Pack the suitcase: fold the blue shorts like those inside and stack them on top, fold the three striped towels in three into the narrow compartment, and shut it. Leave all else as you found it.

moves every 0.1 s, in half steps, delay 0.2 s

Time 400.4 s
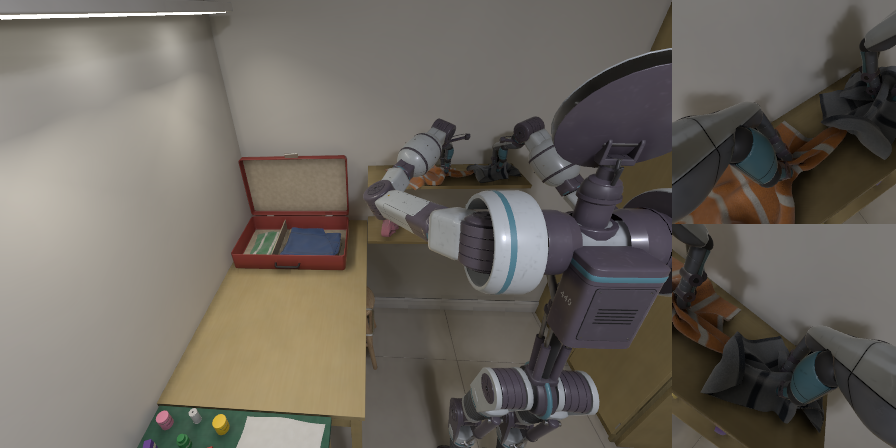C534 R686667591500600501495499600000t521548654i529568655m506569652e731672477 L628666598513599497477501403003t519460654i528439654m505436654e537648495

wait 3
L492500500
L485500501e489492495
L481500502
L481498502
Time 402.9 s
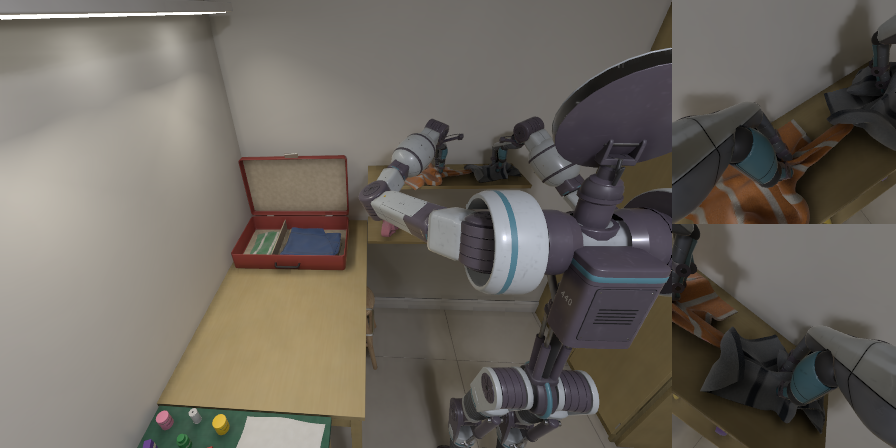C534 R685667591500600501495499600000t521548654i529568655m506569652e731672477 L620666598514599497477501403003t519460654i528439654m505436654e533647493

L485500503
hold
hold
hold
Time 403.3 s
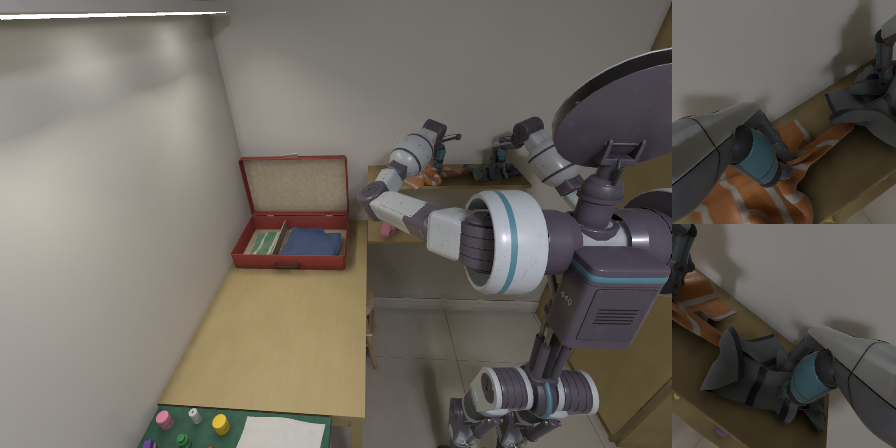C534 R684667591499600501495499600000t521548654i529568655m506569652e731672477 L619666599514599497477501403003t519460654i528439654m505436654e532647493

L484500500
L479500501
L475500503
L474498505m501509496
hold
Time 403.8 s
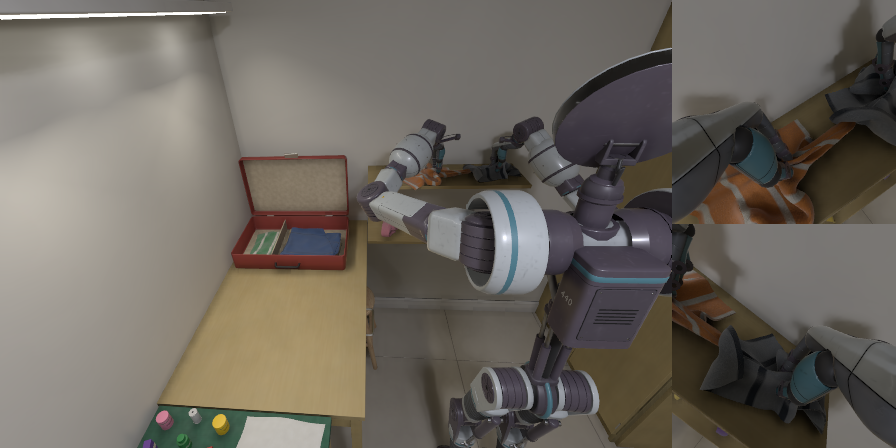C534 R684667591499600501495499600000t521548654i529568655m506569652e730672477 L618666599514599497477501403003t519460654i528438654m505436654e531647492

L483500502500500502500
hold
L485500503
hold
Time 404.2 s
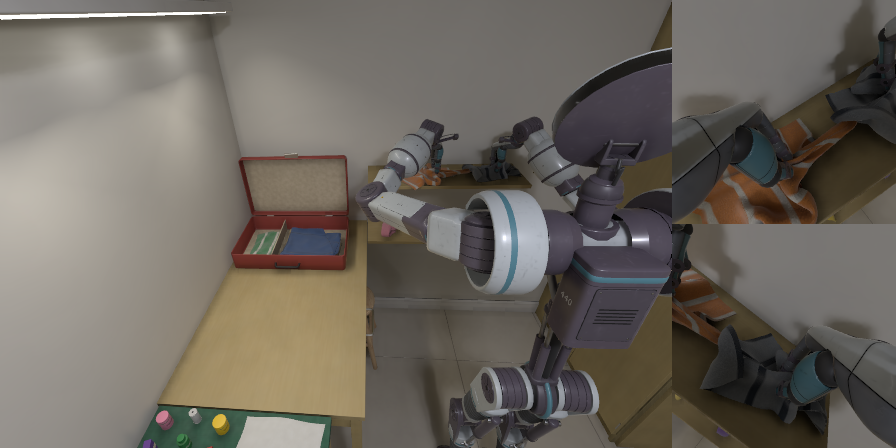C534 R684667591499600501495499600000t521548654i529568655m506569652e730672477 L617666599514599497477501403002t520461654i528438654m506437654e530647492

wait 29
L476500505
L468500505
L470500504
R516502500498502498500 L477500503t504466488
R518502500
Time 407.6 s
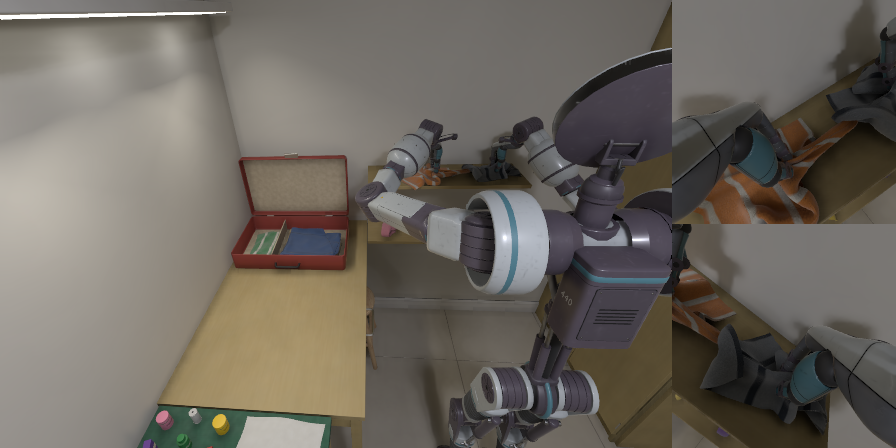C534 R684667591499600501494499600000t521548654i529568655m506569652e730672477 L615666599514599497477501403002t520461654i528438655m506438654e529647491

hold
L481500504i500520491
L472500504
L464500504
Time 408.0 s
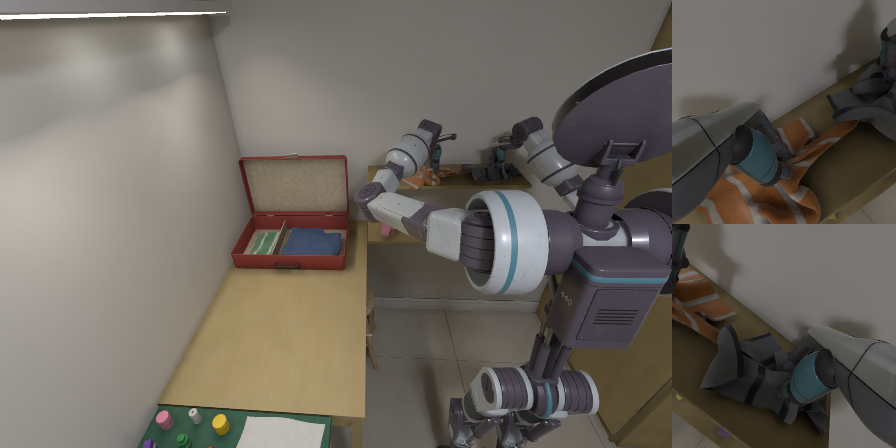C534 R683667591499600501494499600000t521548654i529568655m506569652e730672477 L615666599515599497477501403002t520460654i528437655m506437654e529647491

L468502505
Lt502468488i495523490
Lm501509496
L481500504
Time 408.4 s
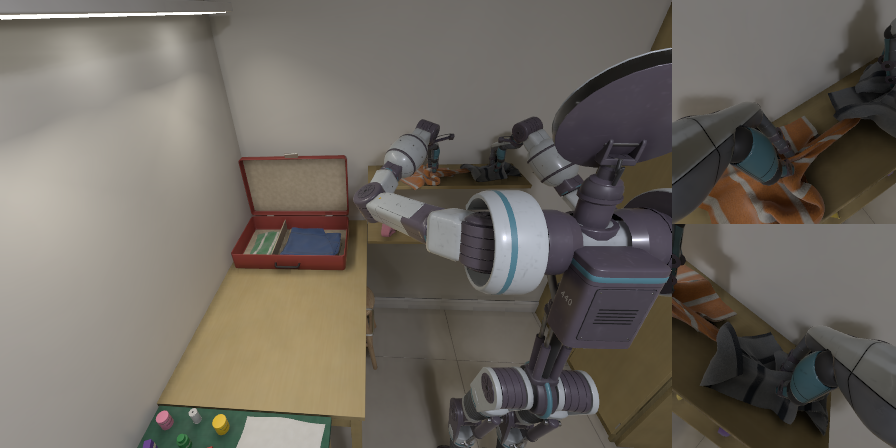C534 R683667591499600501494499600000t522549653i529569655m506569652e730672477 L612666599515599497477501403001t523458654i534434656m506437654e528647491

hold
hold
L470500504
L462502506
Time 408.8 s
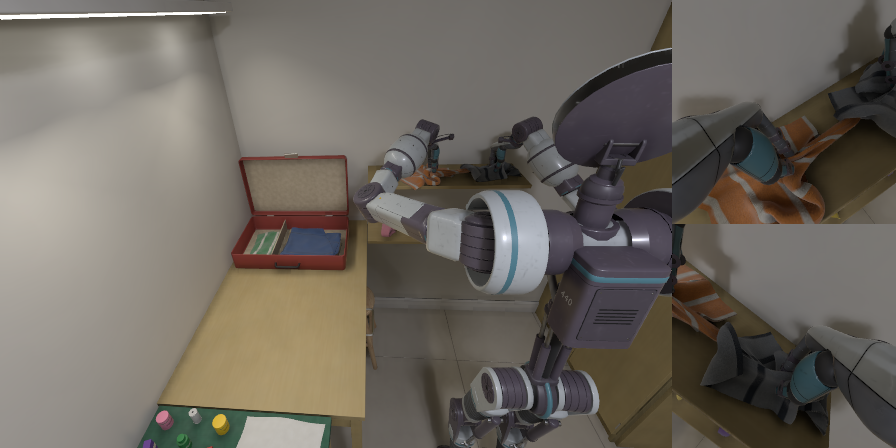C534 R683667591499600501495499600000t522549653i529569656m506569652e730672477 L612666599515599497476501403001t523457654i533434656m506437655e528647491

R520500500 L464502504
hold
hold
L478500505
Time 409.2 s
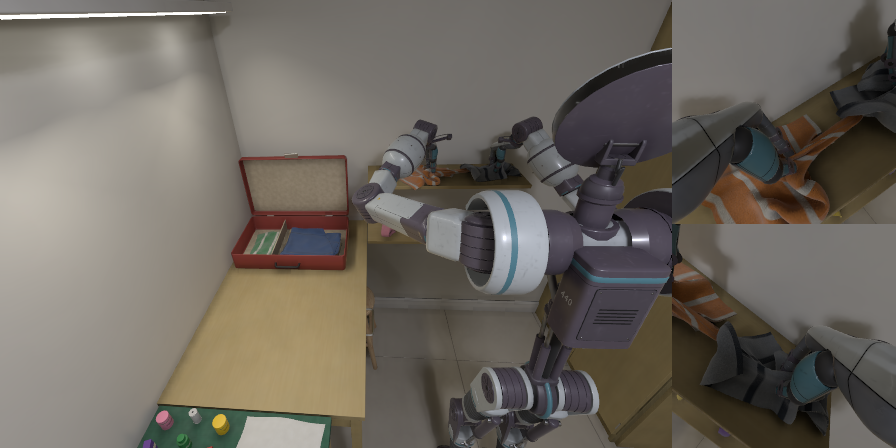C534 R683667591499600501494499600000t522549653i529569656m506569652e730672477 L610666599515599497476501403001t528457654i533433656m506438654e527648490

hold
hold
L483500504
L491500502
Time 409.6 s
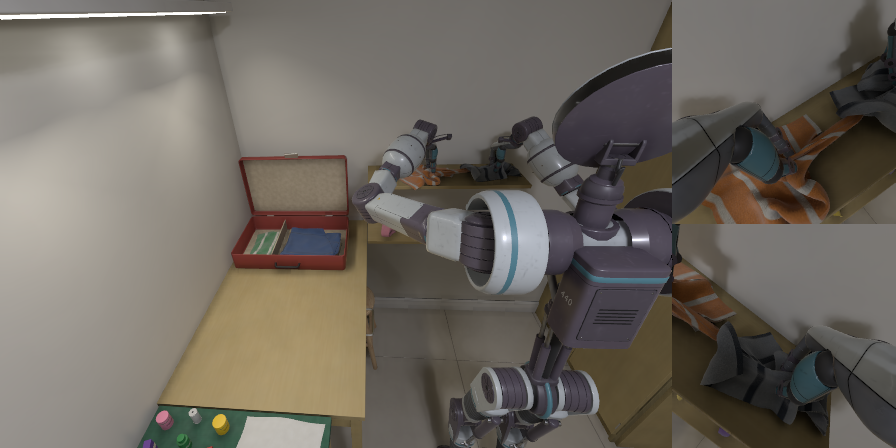C534 R683667591499600501494499600000t522549653i529569656m506569652e730672477 L610666599515599497476501403001t529457654i533433656m506438654e527647490

L500500502
L506500501
L514500501e506492508
L519502498
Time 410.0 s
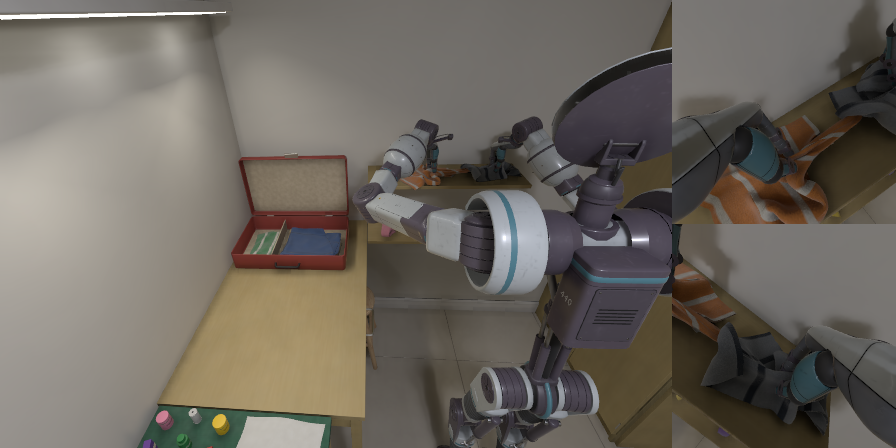C534 R684667591499600501495499600000t522549653i529569656m506569652e730672477 L612666599514599497477501403001t528457654i533433656m506438654e529648491

L523500499
L525496499
L527498498
L530500496
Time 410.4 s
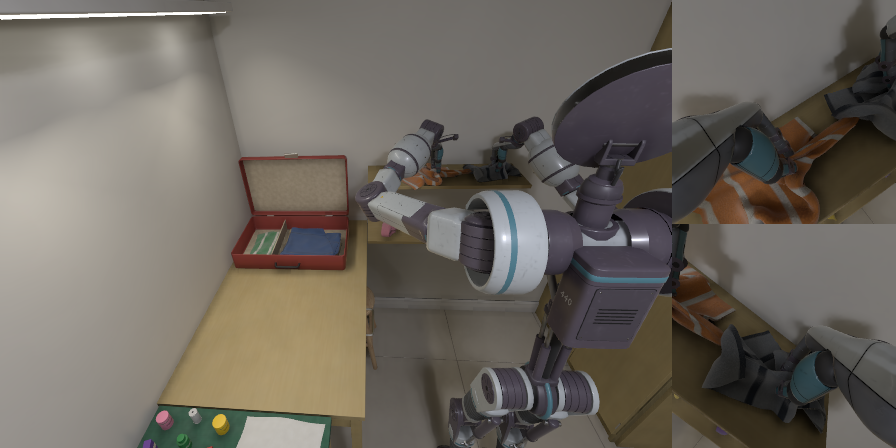C534 R685667591500600501495499600000t521549653i529569655m506569652e731672477 L618666599514599497477500403001t528457654i532433656m506438654e531647493

L530500496
L525500497
L519500498
L513500499
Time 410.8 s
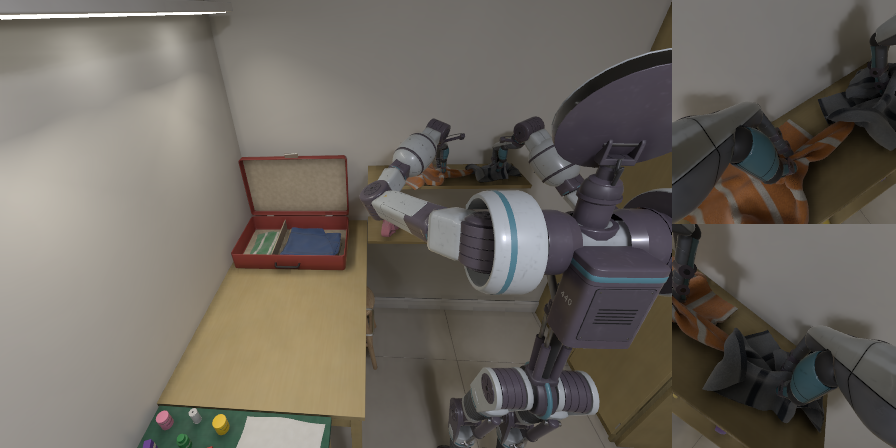C534 R686667591500600500495500600000t521549653i528569655m506569652e731672477 L623666598513599497477500403001t528457654i532433656m506438654e534647494

L506500499
hold
hold
hold
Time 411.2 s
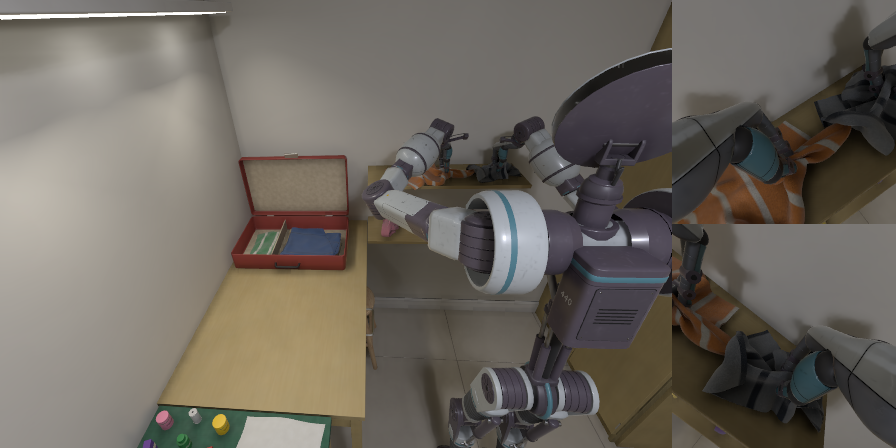C534 R686667591500600501495500600000t521549653i528569655m506569652e731672477 L626666598513599497477500403001t528457654i532433656m506438654e536647495

hold
R500490498502500502500 L502500500
R498478498503500505500 L504500501
R498466498505500505500 L506498501500500498500
R497458495506500508500 L506498499
R495452495508500510500 L506498499498500498500
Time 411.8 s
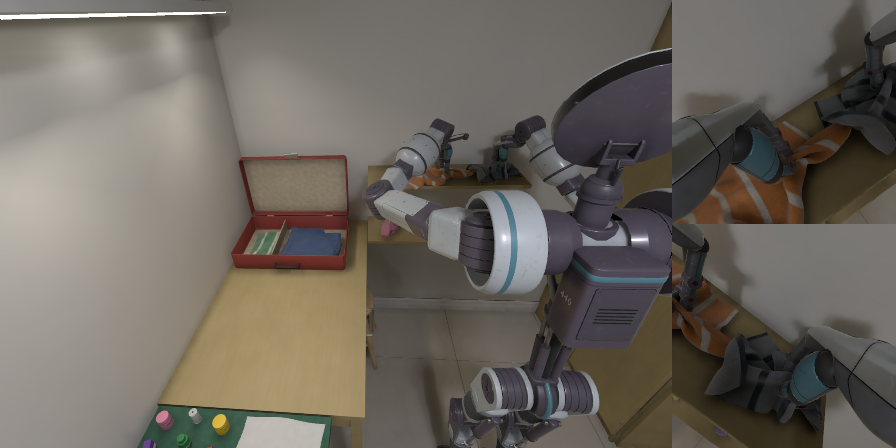C534 R685664591498600502495498600000t521549653i528569655m506569652e731671477 L627666598514599497477500403001t528457654i532433656m506438654e537647495

R495450495508498510500 L506498501498500498500
R493448496508498508500 L506498501
R492450498508500510500 L506500501500500498500
R490450498508500512500 L508500502499500496500
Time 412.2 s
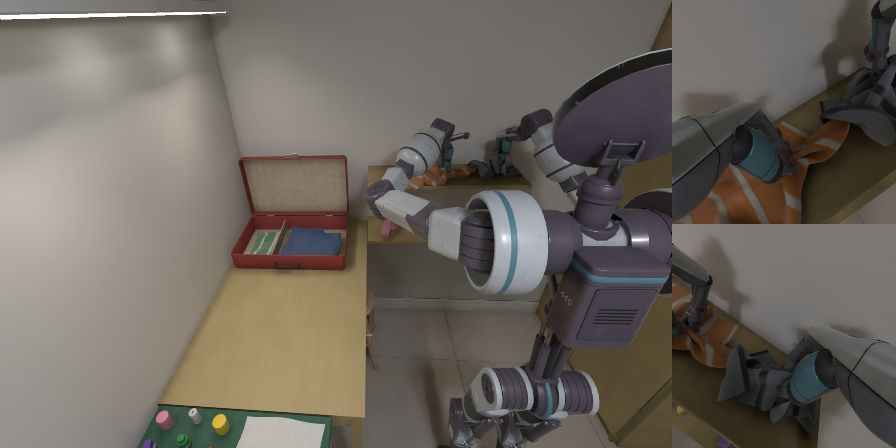C534 R684655590492599507495492600000t521549653i528569655m506569652e732671478 L628666598515599496477500403001t528457654i532433656m506438654e537647495

R488450497508498512500 L508500502
R488448499507498514500 L508498500500500498500
R487450501507498516500 L508496500500500498500
R485452501505498515500 L506498501498500498500
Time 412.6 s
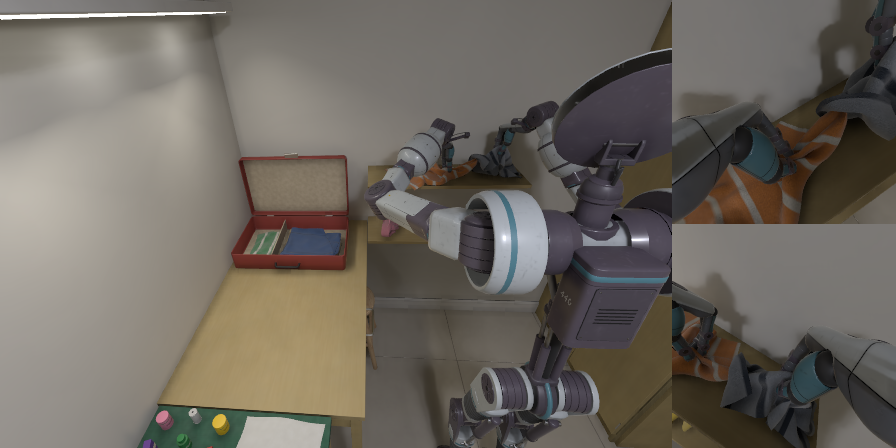C534 R681642590483597514495485599000t521549653i528569656m506569652e730668480 L630665599517598496477500403001t528457654i532433656m506438654e539648496

R484452500505496515500 L506498501498500498500
R484456500505496515500 L506500501500500498500
R485466501503498513500 L506500499500500498500
R489474502502500509500 L504500499
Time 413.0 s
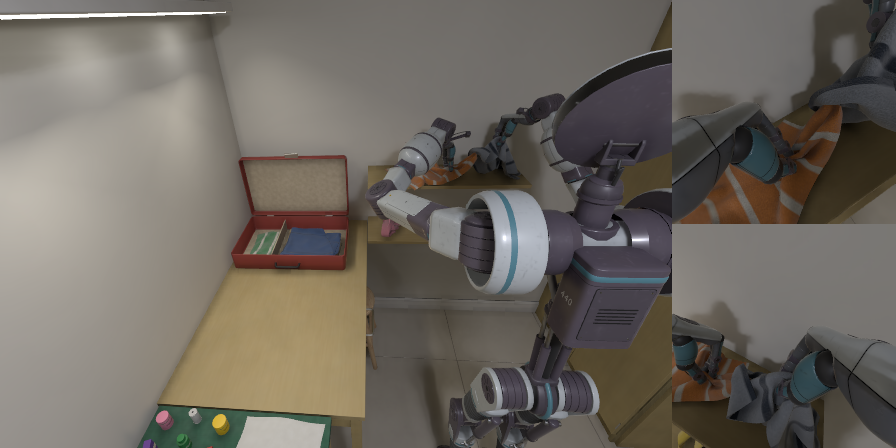C534 R678631590471594517495481598000t521549653i528569656m506569652e727666482 L631665599519598495477500403001t528457654i532433656m506438654e540648496

R492478500503500507500
L502500500
hold
hold
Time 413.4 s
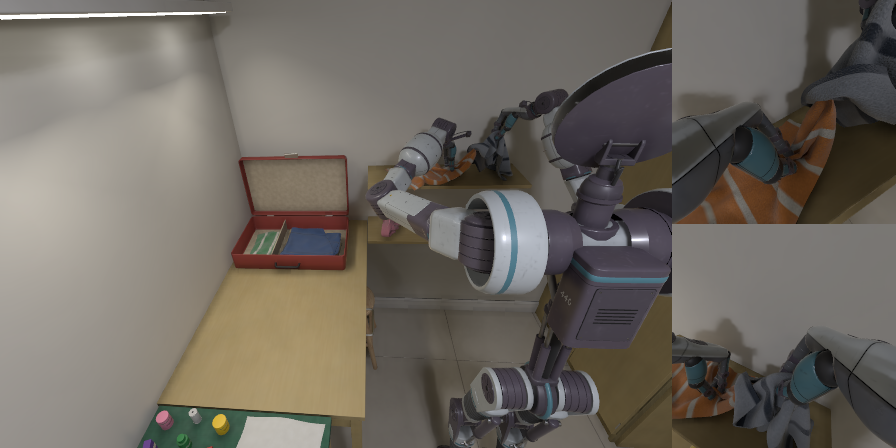C534 R675626590465592519496479598000t521549653i528569656m506569652e726666483 L632665599520598496477500403001t528457654i532433656m506438654e540648496

hold
hold
R500498500
hold
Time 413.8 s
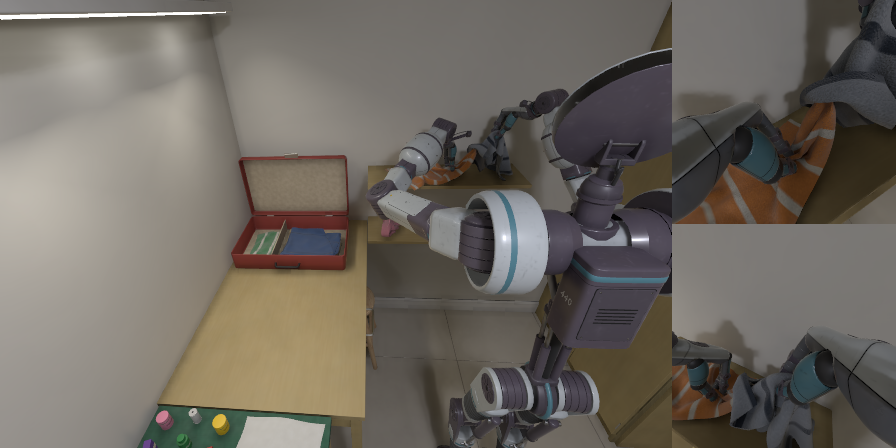C534 R675626591465592519496479598000t521549653i528569656m506569652e726666483 L633665599520598496477500403001t528457654i532433656m506438654e540648496

hold
R500496500 L500500500505500497500
R500492500500498502500 L500498498511502496500
R498490500502498502500 L499496496520502494500
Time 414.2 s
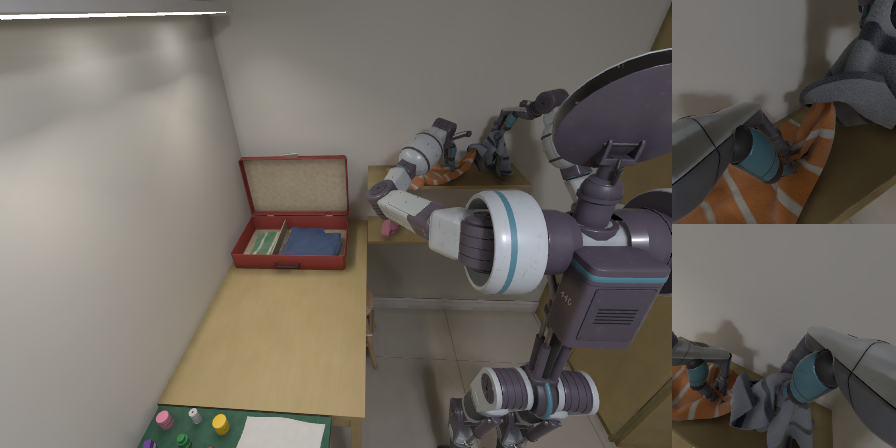C534 R675626591465592519496479598000t521549653i528569656m506569652e726666483 L633665599520598496477501403001t528457654i532433656m506438654e539649496

R498486500 L502494492524502493500e464522478
R498484498502500502500 L500494492528504492500e461526473
R498482500501500504500 L502490492533504489500e462532469
R498484500501500504500 L502494492533504489500
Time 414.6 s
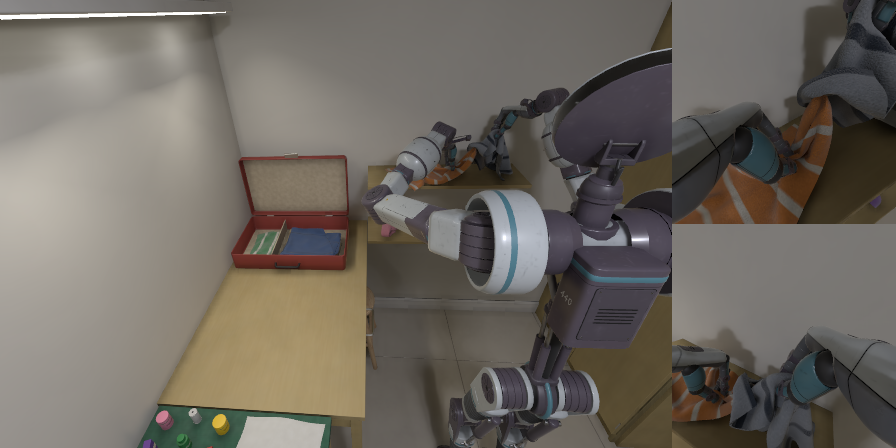C534 R674624591464591519495478597000t521549653i528569656m506569652e725665483 L633663598524596510475516404001t528457654i532433656m506438654e533653492

R498486500501498504500 L504496493533504489500
R498484500503498503500 L504494493533504489500
R498484500503500503500 L504494493533504489500
R498484500502500502500 L501496494533504489500
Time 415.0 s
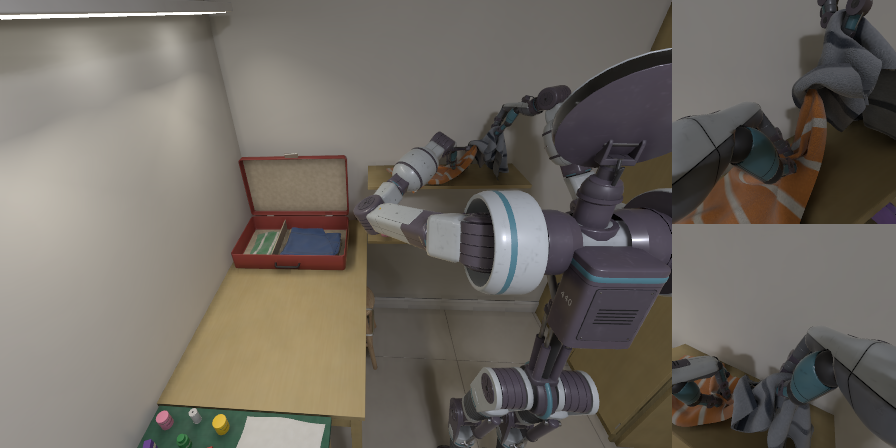C534 R674621591461590520495477597000t521549653i528569656m506569652e725664484 L634661598532589532475541412001t528457654i532433656m506438655e526661485

R498484500501500504500 L501494494533504489500
R498482500501498504500 L504494493535504489500
R498484500502498502500 L503496495535504489500
R500486500502500502500 L503498495531504491500
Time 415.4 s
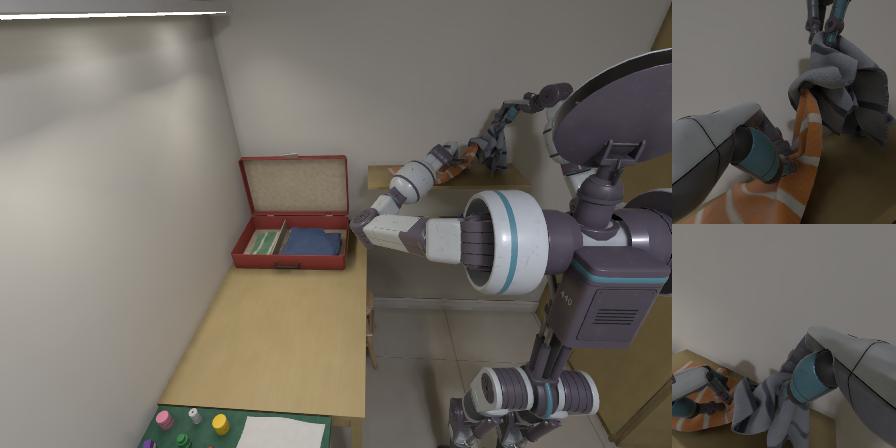C534 R673617591459589521496475597000t521549653i528569656m506569652e724662485 L635658597540576552476563426001t528456654i532433656m506438655e524672477

R500486500502500502500 L503498497526504492500
R498488500502500502500 L503498497522502493500
R498492500502500502500 L500498498518502494500
R500496500
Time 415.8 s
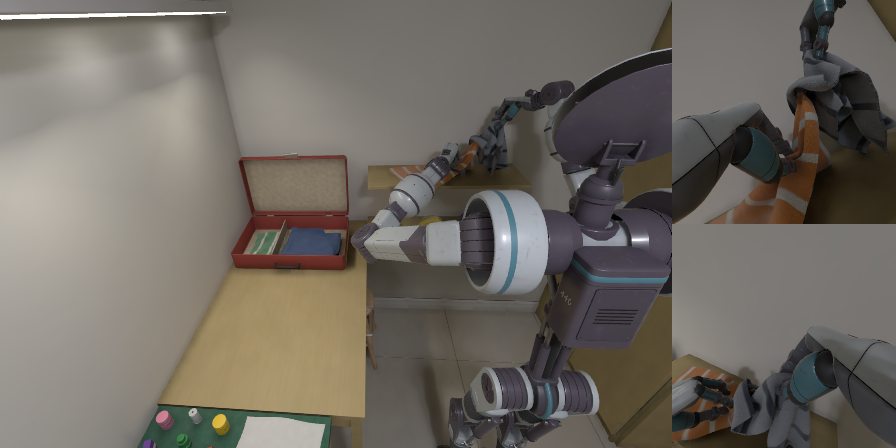C534 R673614591457588522496474596000t521549653i528569656m506569652e724661485 L636657596546561565479578441001t529456654i532433656m506438655e526683471

L500502502504500499500
hold
hold
L500500500
